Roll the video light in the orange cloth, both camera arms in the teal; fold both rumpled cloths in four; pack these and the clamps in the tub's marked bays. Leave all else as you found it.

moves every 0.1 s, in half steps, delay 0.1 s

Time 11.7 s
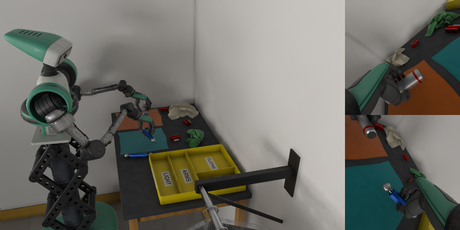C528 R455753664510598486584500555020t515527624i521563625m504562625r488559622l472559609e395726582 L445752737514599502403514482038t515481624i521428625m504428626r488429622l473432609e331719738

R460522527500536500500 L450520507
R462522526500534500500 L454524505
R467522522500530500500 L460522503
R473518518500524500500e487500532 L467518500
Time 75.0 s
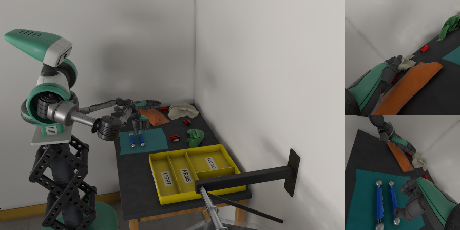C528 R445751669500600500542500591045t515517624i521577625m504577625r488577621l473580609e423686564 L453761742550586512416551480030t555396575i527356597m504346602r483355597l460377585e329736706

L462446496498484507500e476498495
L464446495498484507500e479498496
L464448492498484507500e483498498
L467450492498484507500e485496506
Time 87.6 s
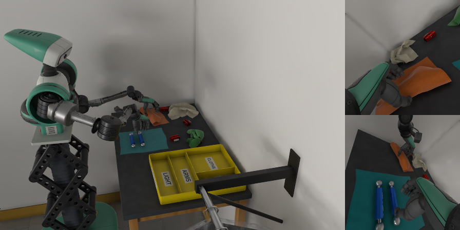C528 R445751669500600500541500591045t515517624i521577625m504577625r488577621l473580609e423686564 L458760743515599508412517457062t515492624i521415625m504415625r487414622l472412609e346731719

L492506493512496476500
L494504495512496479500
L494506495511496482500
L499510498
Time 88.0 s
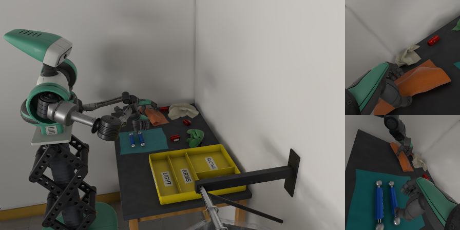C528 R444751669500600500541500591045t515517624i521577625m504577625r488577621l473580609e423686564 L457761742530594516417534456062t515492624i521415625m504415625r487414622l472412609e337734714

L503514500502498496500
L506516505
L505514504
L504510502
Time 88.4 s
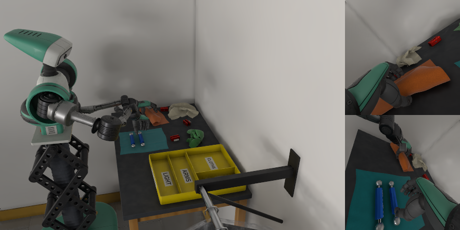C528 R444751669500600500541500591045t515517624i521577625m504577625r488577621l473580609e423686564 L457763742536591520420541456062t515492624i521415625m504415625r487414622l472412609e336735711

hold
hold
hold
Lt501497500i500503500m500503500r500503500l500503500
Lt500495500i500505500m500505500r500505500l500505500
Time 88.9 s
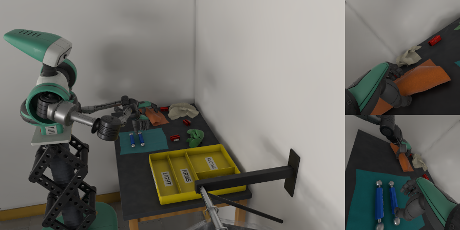C528 R444751669500600500541500591045t515517624i521577625m504577625r488577621l473580609e423686564 L457764742536591520420541456061t515491624i521415625m504415625r487414622l472412609e337735711

Lt500495500i500505500m500505500r500505500l500505500
Lt500495500i500505500m500505500r500505500l500505500
Lt500496500i500505500m499505500r500505500l500505500
Lt500496500i500505500m499505500r500505500l500505500
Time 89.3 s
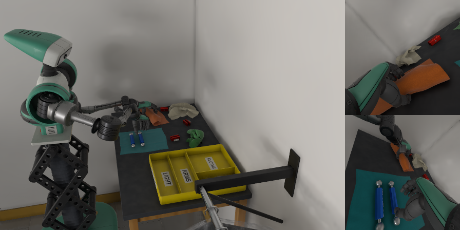C528 R444751669500600500541500591045t515517624i521577625m504577625r488577621l473580609e423686564 L458764742535591520420541456051t515487624i521420625m505421625r487420622l472418609e337735711

Lt500496500i500505500m500505500r500505500l500505500
Lt500496500i500505500m500505500r500505500l500505500
Lt500500501i500505500m500506500r500505500l500505500
Li500506500m500506500r500505500l500505500
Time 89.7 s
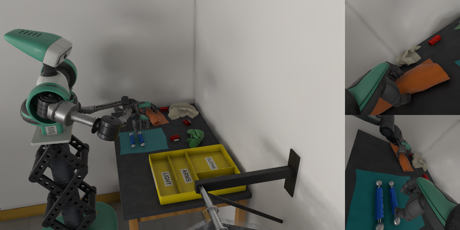C528 R444751669500600500541500591045t515517624i521577625m504577625r488577621l473580609e423686564 L458764742535591520420541456045t515486624i521425626m504425626r487426622l472425609e337735711

Lt500499500i500506500m500507499r500506500l500505500
Li500507500m500507499r500506500l500505500
Li500508499m500507499r500506499l501505500
Li500509499m500507499r500507499l501505500
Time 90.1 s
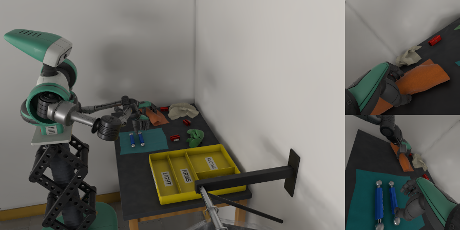C528 R445751669500600500541500591045t515517624i521577625m504577625r488577621l473580609e423686564 L458764742536591520420541456043t515488625i521429626m504430626r487430622l472432609e337735711

Lt500497500i500504499m500507499r500507499l500505500
Lt500497500m500507499l500505500
Lt500496500i500504499m501502499r501506500l500502500
Lt500490499i500506499m501503498
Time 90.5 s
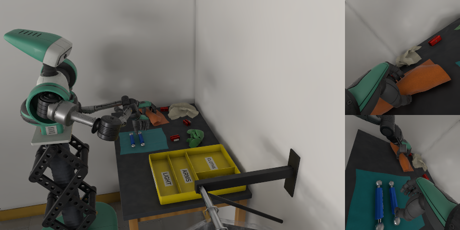C528 R444751669500600500541500591045t515517624i521577625m504577625r488577621l473580609e423686564 L458764743536591520420541456042t515490625i521431626m503433626r487434622l472437609e337735711

Lt500484498i499509498m501505498r501504499
Lt500480498i499510498r500505498
Lm500506498
Li500511498
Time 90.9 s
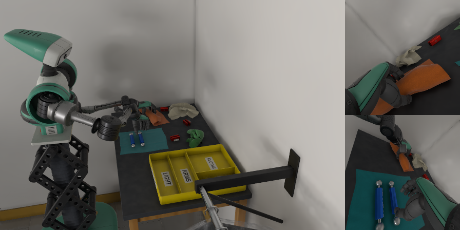C528 R444751669500600500541500591045t515517624i521577625m504577625r488577621l473580609e423686564 L458764742536591520420541456042t516490624i521432626m504433626r487435623l473438609e337735711

Lt501480498i500511497l500501500
Lm500507498
hold
Ll500501500
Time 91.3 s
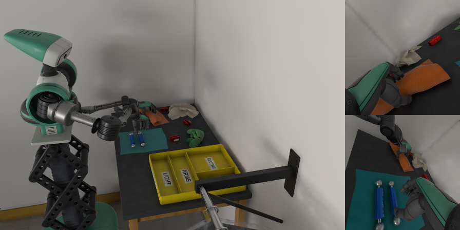C528 R444751669500600500541500591045t515517624i521577625m504577625r488577621l473580609e423686564 L458764742536591520420541456041t516489624i521432626m504434626r487436622l473439609e337735711

L500504500500502503500r501504499
L501502502496504508500
L504502502492504513500
L505498504489506518500
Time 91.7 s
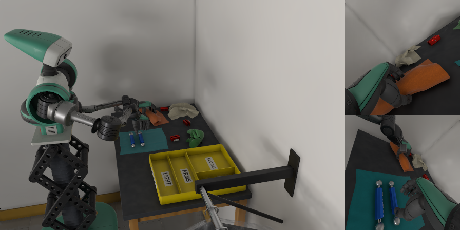C528 R444751669500600500541500591045t515517624i521577625m504577625r488577621l473580609e423686564 L458764743534592519418538457041t516490625i521433626m504434626r487436622l473439609e338734712

L505496504487508522500
L505496504486510525500
L508494504488510524500
L508494504488510524500
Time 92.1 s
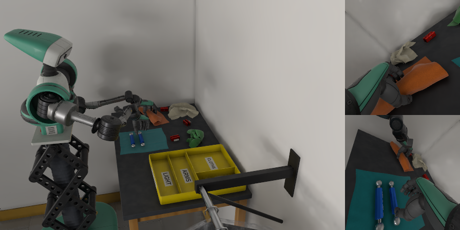C528 R445751669500600500541500591045t515517624i521577625m504577625r488577621l473580609e423686564 L458765743520598509412522459041t517490625i521433626m504434626r487437622l473439609e343731719

L508494501489510526500
L507494502489508526500
L506494501491508524500
L506496501491510524500
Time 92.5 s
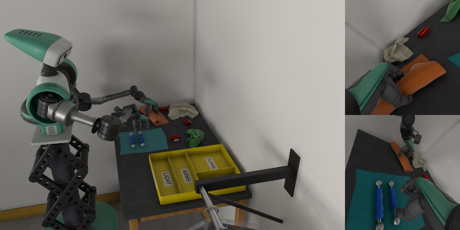C528 R445751669500600500541500591045t515517624i521577625m504577625r488577621l473580609e423686564 L459764743502600501407503464041t517490625i521433626m504434626r487437622l473439609e352727724

L506496501489510526500i499511497
L507496502490508527500t499479497
L507498500492508526500
L507498500492510526500
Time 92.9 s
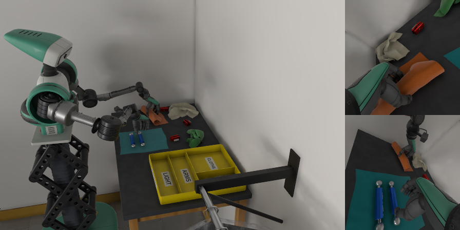C528 R445751669500600500541500591045t515517624i521577625m504577625r488577621l473580609e423686564 L460764743484599495406483470041t517490625i521433626m504434626r487437622l473439609e362722726

L506500498492510526500
L506498501494510525500
L506500498494510525500
L506500501495508526500
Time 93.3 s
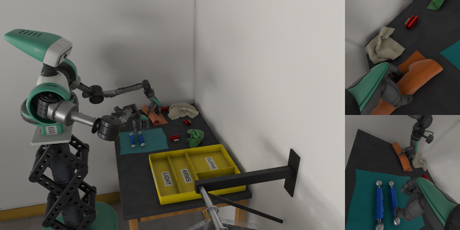C528 R445751669500600500541500591045t515517624i521577625m504577625r488577621l473580609e423686564 L460765743466594492409465478041t517490625i521433626m504434626r487437622l473439609e373715726

L504502499495508526500
L504500499495508524500
L504500499496508521500
L503500498496506515500
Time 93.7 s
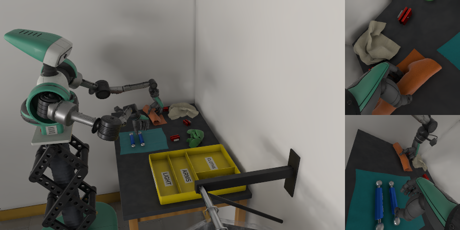C528 R445751669500600500541500591045t515517624i521577625m504577625r488577621l473580609e423686564 L461765744449586491416448485041t516489625i521433626m504434626r487436622l473439609e384706724

L502500499500504510500
L499500498501502504500
hold
hold
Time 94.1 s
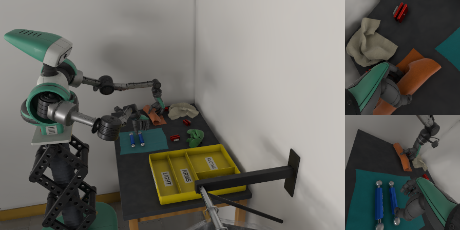C528 R445751669500600500541500591045t515517624i521577625m504577625r488577621l473580609e423686564 L461765744442581491420442488041t516490625i521433626m504434626r487436622l473439609e391699722

hold
L500498500t500481498i500508498m501504498r500501499l499498500
L501496502t499489499i500498500m500495499r500492500l499488502
L503494500t499499500i500486500m500484500r500482500l499479501
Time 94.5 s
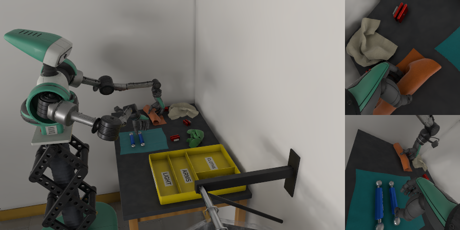C528 R445751669500600500541500591045t515517624i521577625m504577625r488577621l473580609e423686564 L461765744442581491420442488041t516489625i521432626m504433626r487435622l472438610e391699722

L504492499t499503500i500483500m500483500l499480500
L506492501t499506500i500484499m500486500r500488499l501487498
L506494501t499504500i500486499m500490499r500493499l501492498
L506494501500498493500t500501500i500488499m500493499l501496499
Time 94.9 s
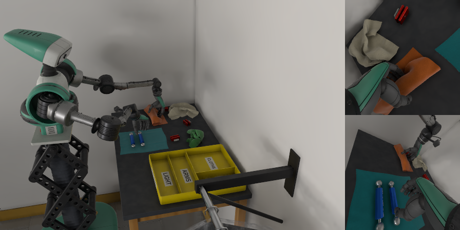C528 R444751669500600500541500591045t515517624i521577625m504577625r488577621l473580609e423686564 L462763744442581492420442488059t515491624i521419625m504417625r487417622l472415610e392697721

L503492500502496486500m500495500
L497492502504496479500i501493500m500499500
L493492500504496475500i501497500m500502500
L490492500504496472500i500504500m500503500
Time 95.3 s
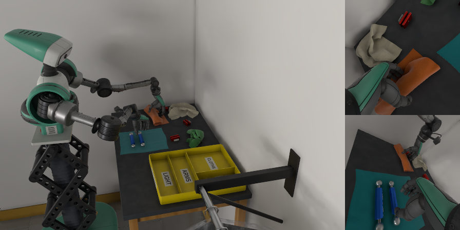C528 R445751669500600500541500591045t515517624i521577625m504577625r488577621l473580609e423686564 L463762744452587492414451485067t515492624i521408625m504411625r487414622l472412609e386704724

L490492500506496471500i500506501
L490494500507496470500i500505501
L489496498508496467500
L486496498508496467500
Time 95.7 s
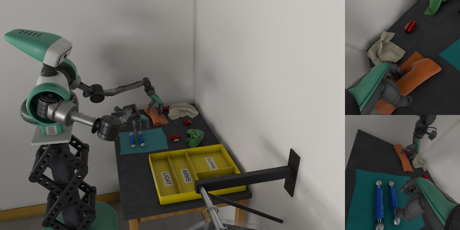C528 R445751669500600500541500591045t515517624i521577625m504577625r488577621l473580609e423686564 L462761744472596495406471481063t515492624i521414626m504414625r487414622l472412609e373715727

L486496498508496467500i500501500
L487496500508496467500
L488498497506496465500
L488500497508496467500
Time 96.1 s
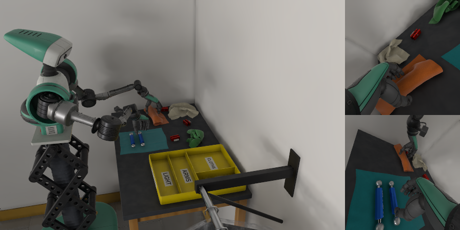C528 R444751669500600500541500591045t515517624i521577625m504577625r488577621l473580609e423686564 L460760743495600499403495478062t515492624i521415626m504414625r487414622l472412609e358723727

L488500497508496467500
L488502497509496468500
L488502497507496470500
L488502497507496472500
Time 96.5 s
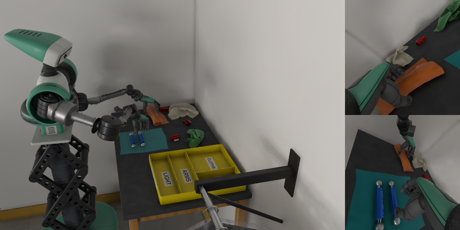C528 R445751669500600500541500591045t515517624i521577625m504577625r488577621l473580609e423686564 L458760743519598505405519476062t515492624i521415626m504414625r487414622l472412609e345728725

L490502497508496474500
L492504496508498477500
L493504498506498481500
L497508500503498488500
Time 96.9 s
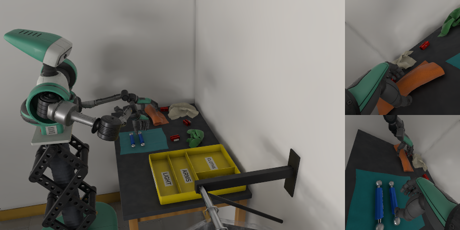C528 R445751669500600500541500591045t515517624i521577625m504577625r488577621l473580609e423686564 L457760742536593510410537475062t515492624i521415626m504414625r487414622l472412609e336731720

L503514500
L506516501
L508514501
L506510501
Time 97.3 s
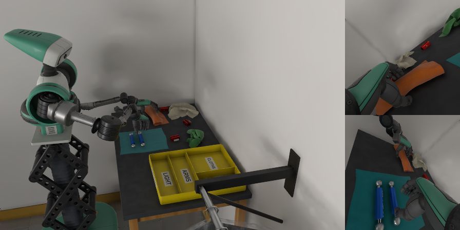C528 R445751669500600500541500591045t515517624i521577625m504577625r488577621l473580609e423686564 L458762743539591511412541475062t515492624i521415626m504414625r487414622l472412609e334732718

hold
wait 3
Lt500498500i500502500m500503500r500503500l500503500
Lt500495500i500504500m500505500r500505500l500505500
Li500504500m500505500r500505500l500505500
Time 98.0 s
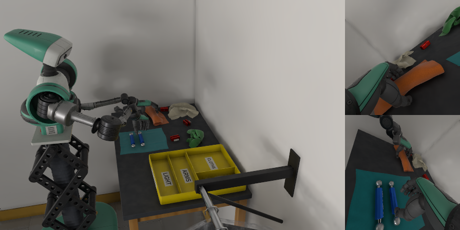C528 R445751669500600500541500591045t515517624i521577625m504577625r488577621l473580609e423686564 L458763743539591511412540475061t515491624i521415626m504415625r487415622l473413609e335732717

Lt500496500i500505500m500505500r500505500l500505500
Lt500496500i500505500m500505500r500505500l500505500
Lt500496500i500505500m500505500r500505500l500505500
Lt500496500i500505500m500505500r500505500l500505500
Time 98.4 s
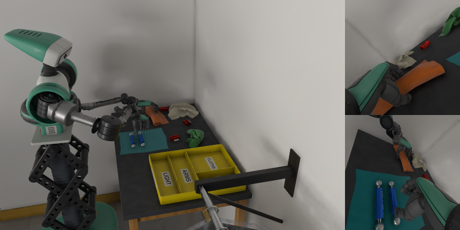C528 R445751669500600500541500591045t515517624i521577625m504577625r488577621l473580609e423686564 L458763743539591511412541475052t515487625i521420626m504420625r487421622l473419609e335732717

Lt500496500i500506500m500505500r500505500l500505500
Lt500496500i500506500m500505500r500505500l500505500
Lt500495500i500507500m500505500r500505500l500505500
Li500507500m500505500r500505500l500505500
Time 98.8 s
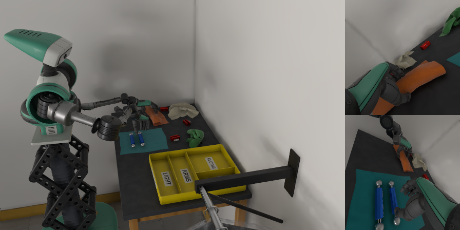C528 R445751669500600500541500591045t515517624i521577625m504577625r488577621l473580609e423686564 L458763743539591511412541475044t515484625i521424626m504424625r487426622l473427609e335732717

Lt500499500i500503500m500506500r500506500l500505500
Li500502499r500506500l500505500
Lt499497499i500505499m500501499r500506499l500502500
Lt500490499i500507499m500502499
